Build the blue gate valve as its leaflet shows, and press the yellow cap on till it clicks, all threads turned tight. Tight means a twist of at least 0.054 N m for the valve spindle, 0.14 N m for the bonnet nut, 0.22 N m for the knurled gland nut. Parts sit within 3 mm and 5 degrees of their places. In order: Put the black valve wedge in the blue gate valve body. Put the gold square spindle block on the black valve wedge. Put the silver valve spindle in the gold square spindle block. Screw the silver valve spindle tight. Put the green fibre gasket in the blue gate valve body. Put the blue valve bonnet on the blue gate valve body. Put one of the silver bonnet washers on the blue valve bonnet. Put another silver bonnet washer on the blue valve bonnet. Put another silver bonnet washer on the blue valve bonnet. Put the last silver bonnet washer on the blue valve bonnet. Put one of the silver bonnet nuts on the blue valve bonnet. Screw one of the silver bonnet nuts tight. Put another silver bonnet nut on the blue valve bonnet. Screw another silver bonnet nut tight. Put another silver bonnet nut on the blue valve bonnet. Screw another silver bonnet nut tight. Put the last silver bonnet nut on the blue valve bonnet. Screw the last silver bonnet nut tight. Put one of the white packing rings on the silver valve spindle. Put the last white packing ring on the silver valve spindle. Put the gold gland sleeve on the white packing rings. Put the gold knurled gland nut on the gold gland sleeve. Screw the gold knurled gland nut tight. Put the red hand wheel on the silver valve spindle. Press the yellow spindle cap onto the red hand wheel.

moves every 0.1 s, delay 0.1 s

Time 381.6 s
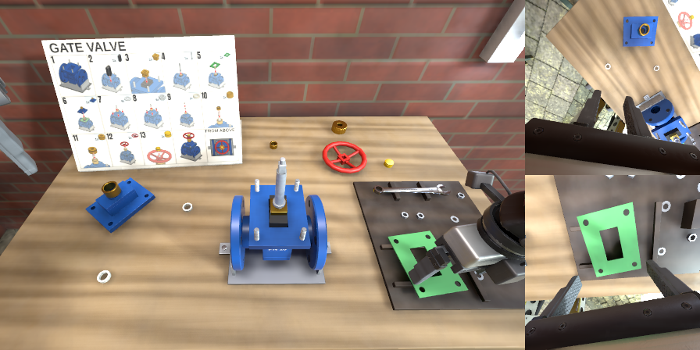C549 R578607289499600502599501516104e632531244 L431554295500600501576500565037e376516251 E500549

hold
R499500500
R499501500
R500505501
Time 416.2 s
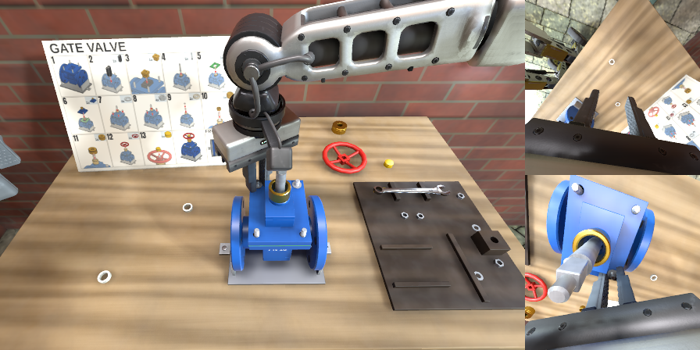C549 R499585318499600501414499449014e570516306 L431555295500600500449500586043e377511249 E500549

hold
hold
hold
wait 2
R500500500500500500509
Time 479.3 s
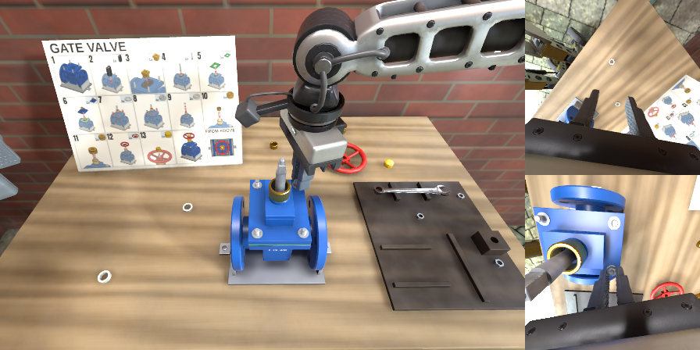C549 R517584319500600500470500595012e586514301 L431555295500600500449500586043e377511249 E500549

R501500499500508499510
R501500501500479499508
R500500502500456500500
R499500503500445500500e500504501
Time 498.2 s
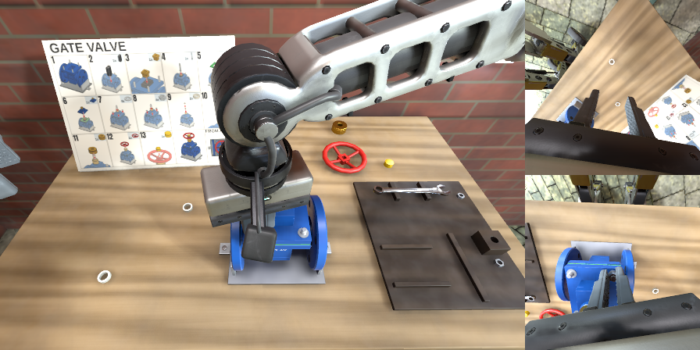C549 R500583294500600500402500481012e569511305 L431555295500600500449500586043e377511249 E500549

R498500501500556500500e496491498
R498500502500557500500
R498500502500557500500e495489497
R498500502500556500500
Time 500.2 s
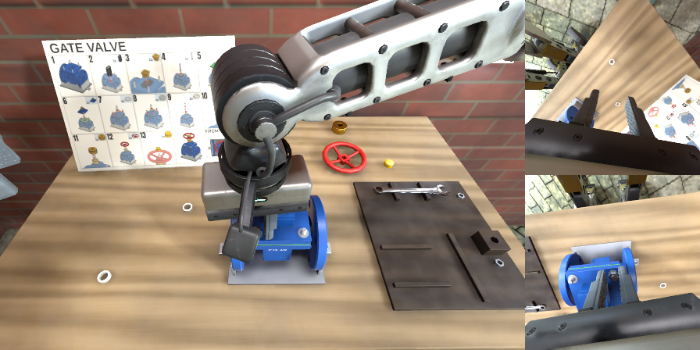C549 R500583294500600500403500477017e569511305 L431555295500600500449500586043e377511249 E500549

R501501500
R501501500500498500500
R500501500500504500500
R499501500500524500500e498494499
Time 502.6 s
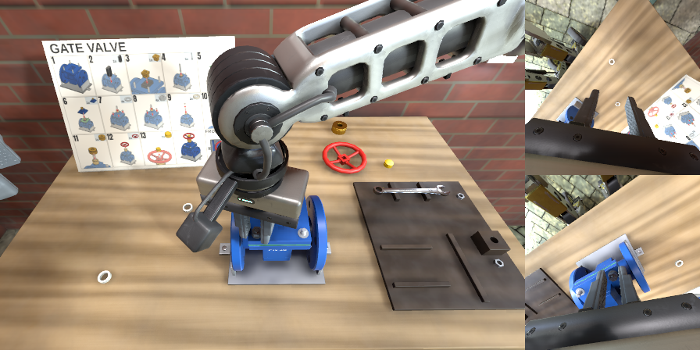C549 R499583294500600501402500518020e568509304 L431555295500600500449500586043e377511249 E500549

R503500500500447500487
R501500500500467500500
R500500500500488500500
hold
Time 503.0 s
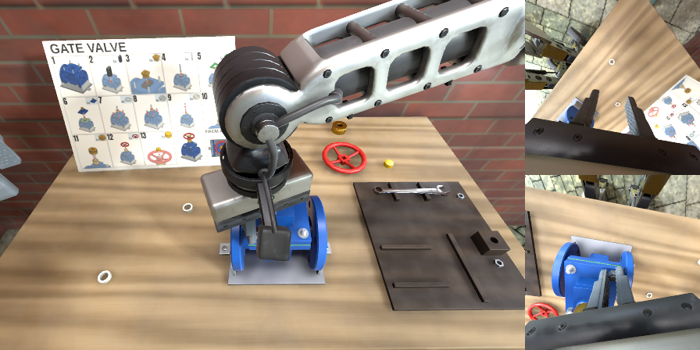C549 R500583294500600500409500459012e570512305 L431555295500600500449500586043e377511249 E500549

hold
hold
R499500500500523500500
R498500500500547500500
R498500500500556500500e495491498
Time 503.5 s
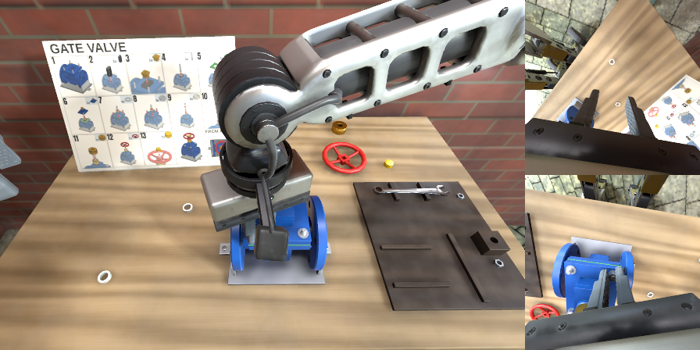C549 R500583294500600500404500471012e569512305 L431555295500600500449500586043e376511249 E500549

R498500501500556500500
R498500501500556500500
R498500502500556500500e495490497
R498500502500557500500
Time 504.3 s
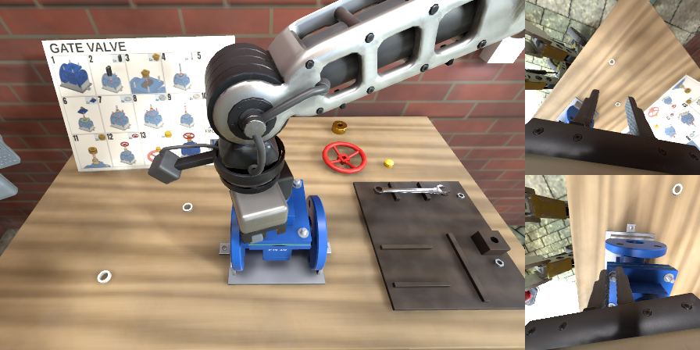C549 R498583295500600500480500598012e566504303 L431555295500600500449500586043e377511249 E500549

R500500501500509500510
R500500499500479500508
R501500498500456500500
R501500497500445500500
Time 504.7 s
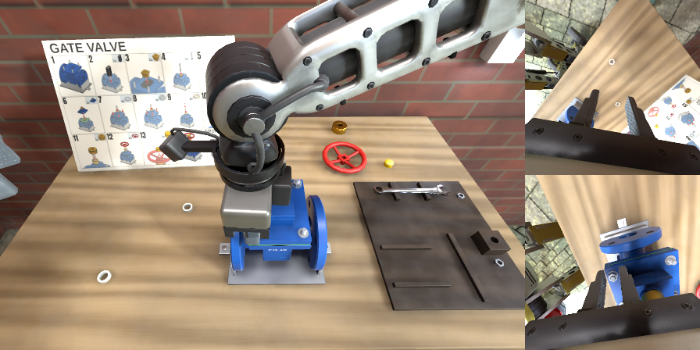C549 R498583295500600500496500600020e566503302 L431555295500600500449500586043e377511249 E500549

R501500498500443500500e503509503
R501500498500443500500
R502500498500444500500
R503501498500444500500
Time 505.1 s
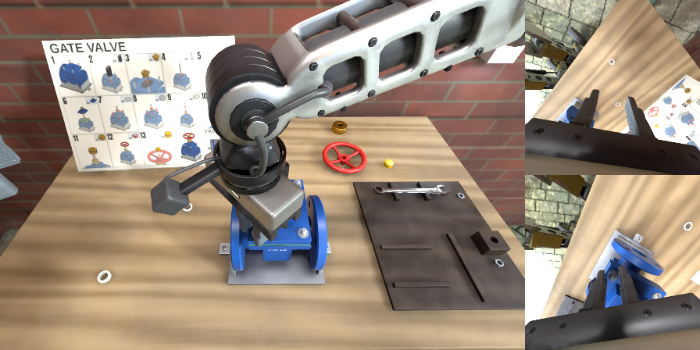C549 R499583294500600500424500565020e567507304 L431555295500600500449500586043e377511249 E500549

R503500499500444500500e504506501
R502500500500444500500
R502500501500447500487
R502500501500466500500
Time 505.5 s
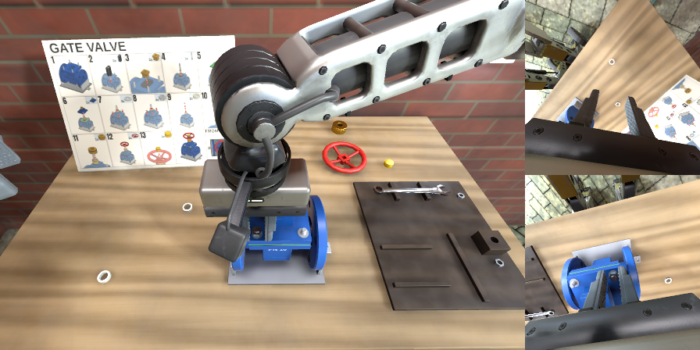C549 R500583294500600500401500487020e569511305 L431555295500600500449500586043e377511249 E500549

R501500500
hold
R500500500500504500500
R499500500500523500500
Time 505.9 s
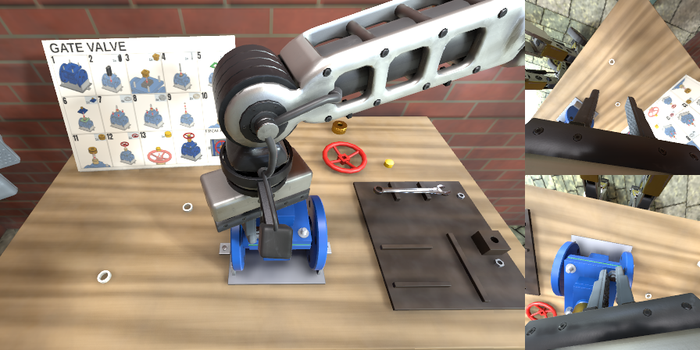C549 R500583294500600500409500459012e570512305 L431555295500600500449500586043e377511249 E500549

R498500500500544500500e495490498
R498500500500555500500
R498500501500557500500
R498500501500556500500
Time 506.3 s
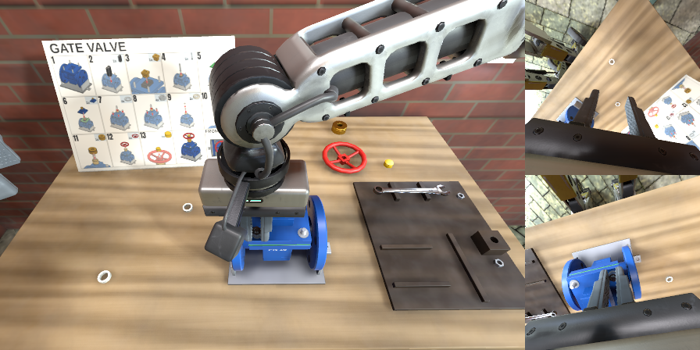C549 R499583294500600500401500511012e568510304 L431555295500600500449500586043e377511249 E500549

R498500502500556500500
R498500502500557500500e495489497
R499500502500557500500
R499500503500556499500
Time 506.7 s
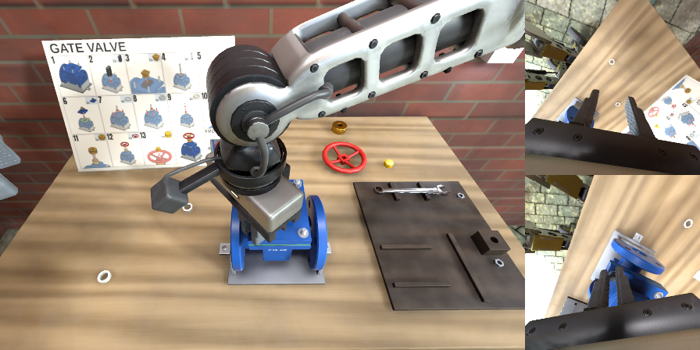C549 R498583294500600500442500582012e567506304 L431555295500600500449500586043e376511249 E500549

R500500503500552499500
R500500502501533500500
R500500501501509500510
R500500499500479500508
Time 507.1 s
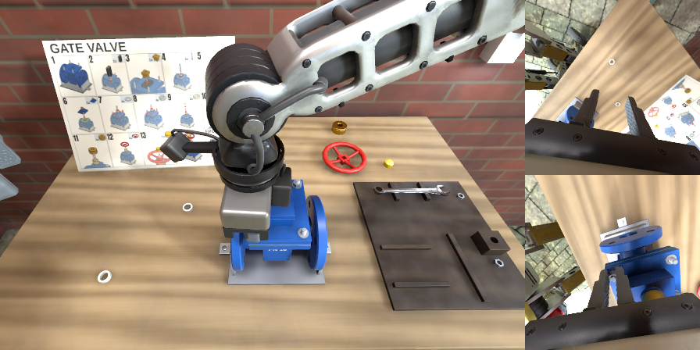C549 R498583295500600500505500600012e565503303 L431555295500600500449500586043e377511249 E500549

R500500498500455500500e502506502
R501500498500445500500
R501500497500444500500
R502500498500444500500
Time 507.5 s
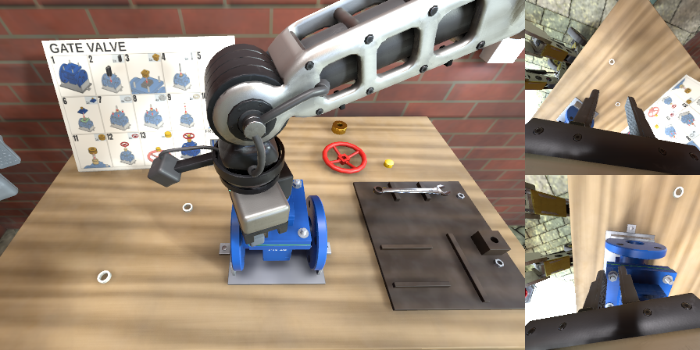C549 R498583295500600500467500594020e566505303 L431555295500600500449500586043e377511249 E500549

R502500498500443500500e504507502
R502500499500443500500
R502500499500444500500
R503500500500444500500
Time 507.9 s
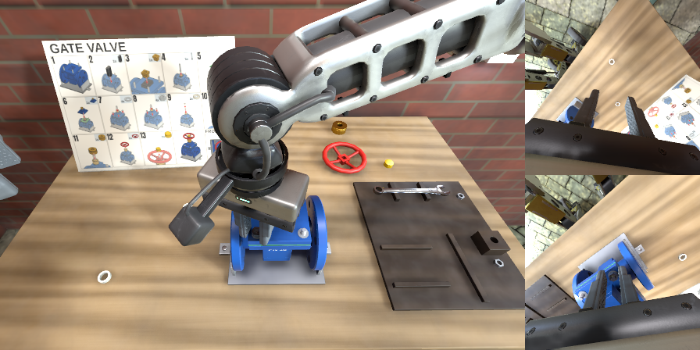C549 R499583294500600500408500538020e568509304 L431555295500600500449500586043e377511249 E500549

R503500500500447500487e504507501
R501500500500467500500
R500500500500488500500
hold
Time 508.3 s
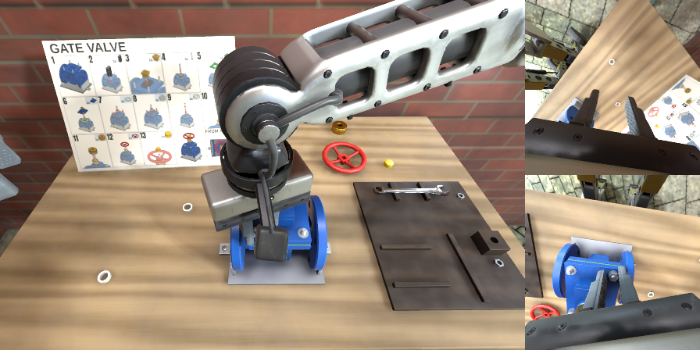C549 R500583294500600500407500463020e570512305 L431555295500600500449500586043e376511249 E500549

hold
hold
hold
hold
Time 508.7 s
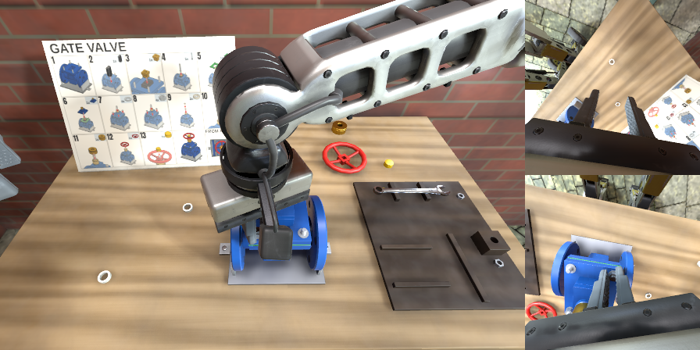C549 R500583294500600500409500459012e570512305 L431555295500600500449500586043e377511249 E500549

R500501500500504500500
R499501500500523500500
R498501500500544500500e495491498
R498501500500554500500
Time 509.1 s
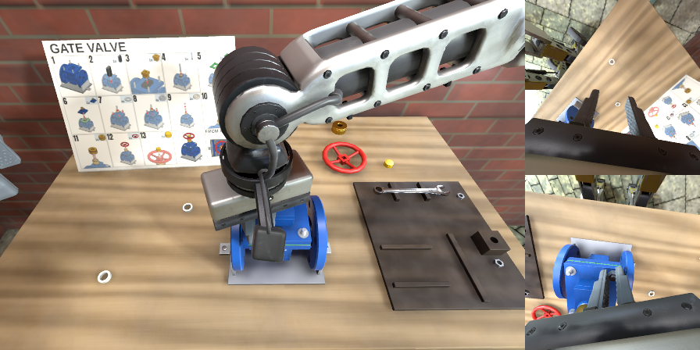C549 R500583294500600500404500472012e569512305 L431555295500600500449500586043e377511249 E500549

R498501501500556500500
R498501501500557500500
R498501502500557500500
R498501502500556500500e494489497
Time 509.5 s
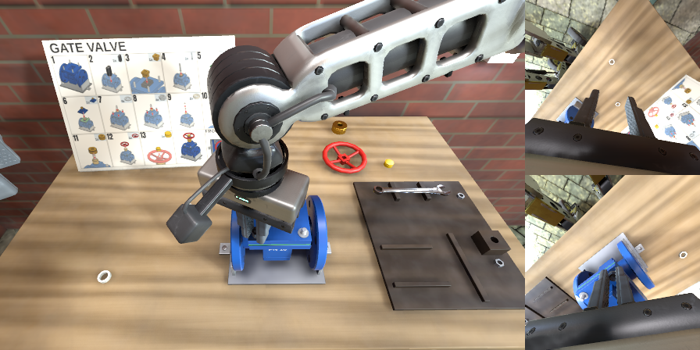C549 R499583294500600500409500541012e568508304 L431555295500600500449500586043e377511249 E500549

R499501503500556500500
R499501503500557500500
R500500503500553500500
R500500502500533500500
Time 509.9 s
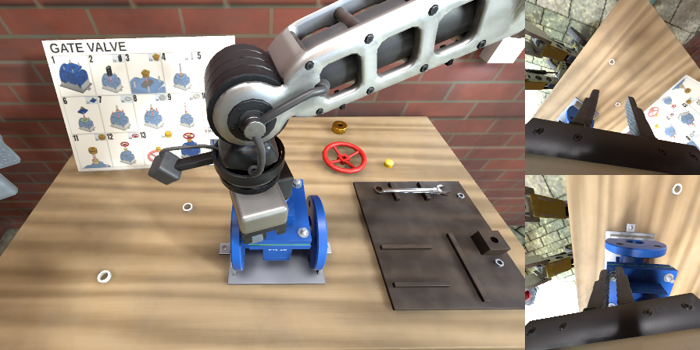C549 R498583295500600500480500598012e566504303 L431555295500600500449500586043e377511249 E500549

R500500501500512500500
hold
hold
R500500499500477500510
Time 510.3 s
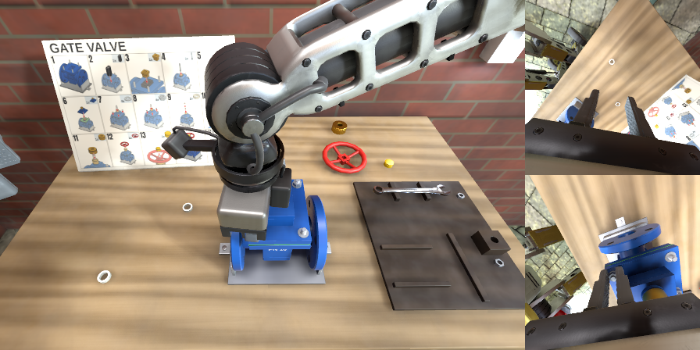C549 R498583295500600500510500600012e565503302 L431555295500600500449500586043e377511249 E500549

R500500498500453500508e502508503
R501500498500444500500
R502501497500444500500
R501501498500443500500e504507502
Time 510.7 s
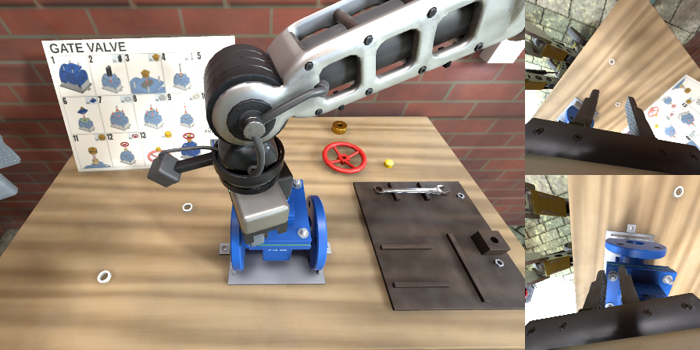C549 R498583294500600500457500590020e566506303 L431555295500600500449500586043e377511249 E500549

R502500498500443500500
R502499499500444500500
R502500499500444500500
R503500500500444500500
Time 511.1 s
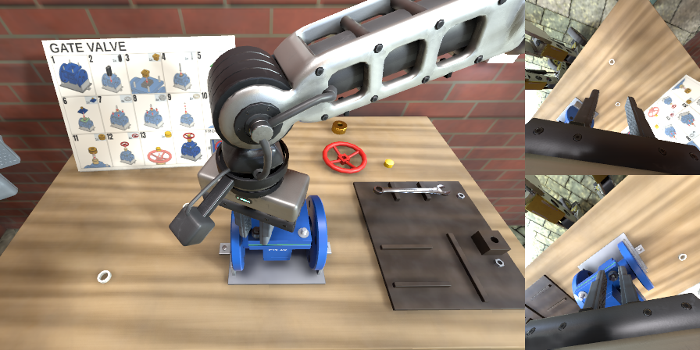C549 R499583294500600500404500529020e568509304 L431555295500600500449500586043e377511249 E500549

R503500500500447500487e504506501
R502500500500467499500
R501501500500488499500
hold
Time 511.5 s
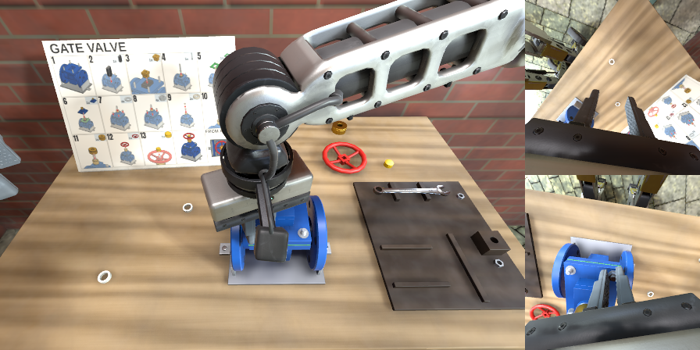C549 R500583294499600500407500463012e570512305 L431555295500600500449500586043e377511249 E500549

R500501500500504500500
R499501500500524500500
R498501500500544500500
R498501500500554500500e495491498
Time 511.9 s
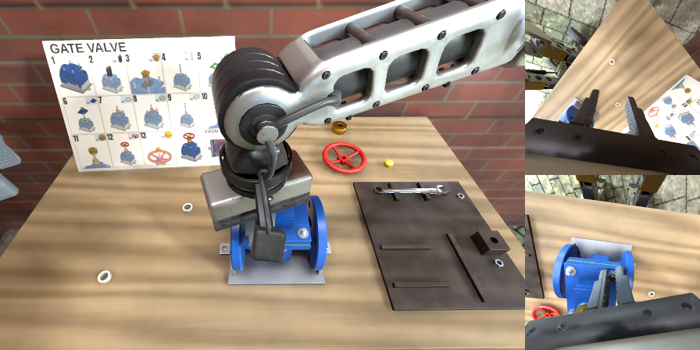C549 R500583294500600500407500464012e569512305 L431555295500600500449500586043e377511249 E500549

R498501500500557500500
R498501501500557500500
R498501502500557500500e495491498
R498501502500557500500
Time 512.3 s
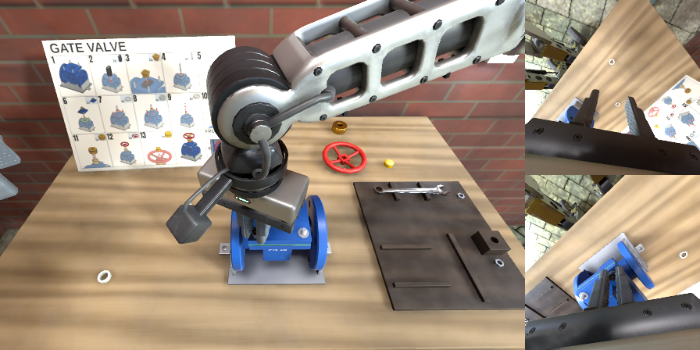C549 R499583294500600500409500541012e568509304 L431555295500600500449500586043e377511249 E500549

R499501502500557500500
R499501503500556500500e497490497
R500501503500552500500
R500501502500533500500
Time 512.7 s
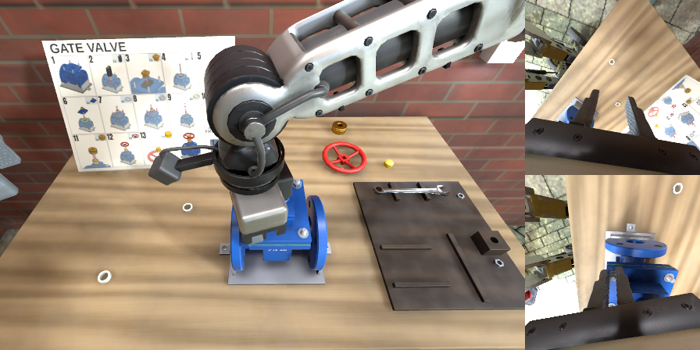C549 R498583295500600500480500598012e566505303 L431555295500600500449500586043e377511249 E500549

R500501501500509500510
R500501499500479500508
R500500498500455500500
R500499498500445500500e503509503
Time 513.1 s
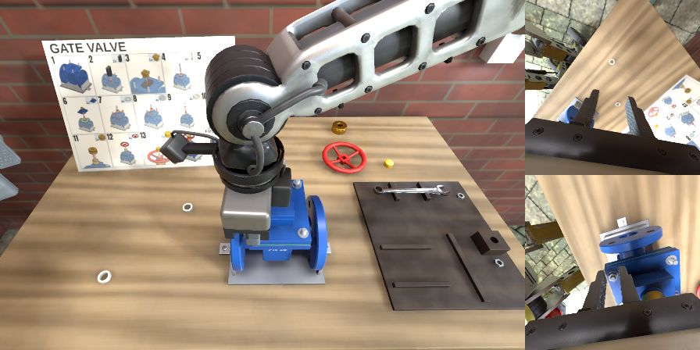C549 R498584295500600500496500600020e565504303 L431555295500600500449500586043e377511249 E500549

R501500498500444500500
R502500498500443500500
R502500498500443500500e504508502
R502500499500444500500
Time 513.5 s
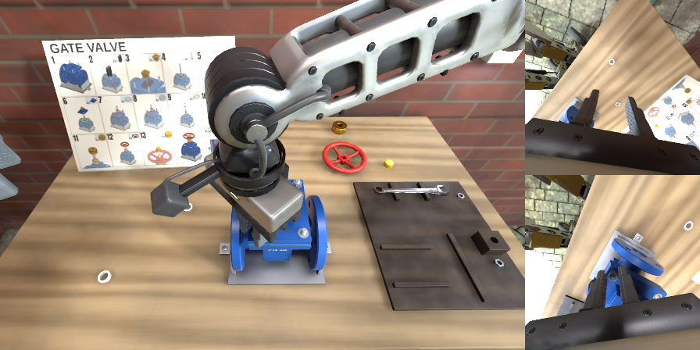C549 R499584294500600500431500573020e567508304 L431555295500600500449500586043e377511249 E500549

R503500499500444500500
R503500500500444500500e505506501
R502500500500447500487
R501500500500467500500
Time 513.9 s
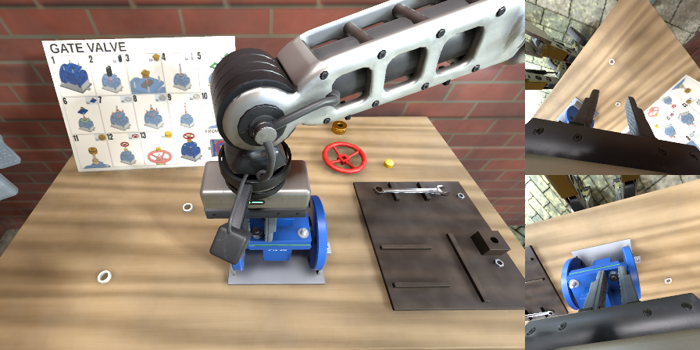C549 R500584294500600500401500487020e569512305 L431555295500600500449500586043e376511249 E500549

R501500500500488500500
hold
R500500500500504500500
R499500500500523500500
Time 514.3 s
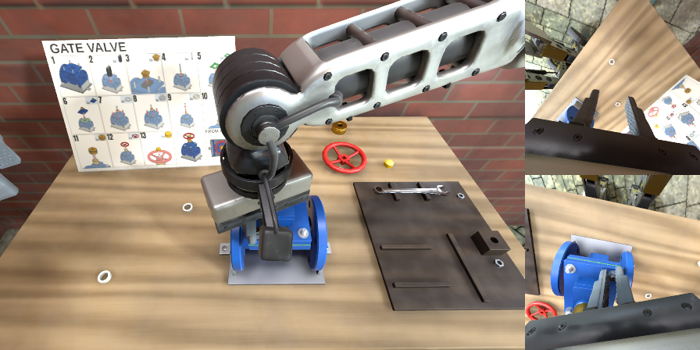C549 R500584294500600500409500458012e570513305 L431555295500600500449500586043e377511249 E500549

R498500500499544500500e497494499
R498500500499555500500
R498500500500556500500
R498500501500556500500e494489497
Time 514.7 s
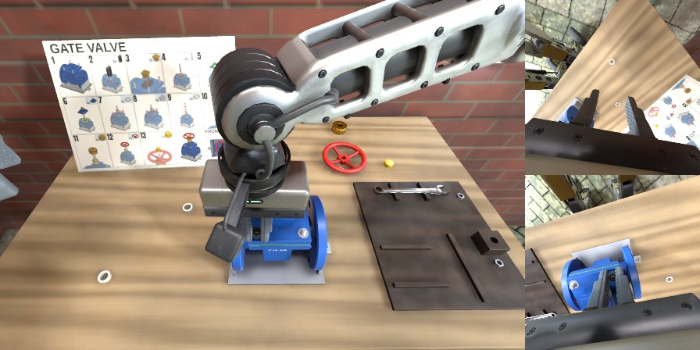C549 R500584294500600500400500501012e569511305 L431555295500600500449500586043e377511249 E500549

R498500501500557500500
R498500502500557500500
R499500502500556500500
R499500503500556500500
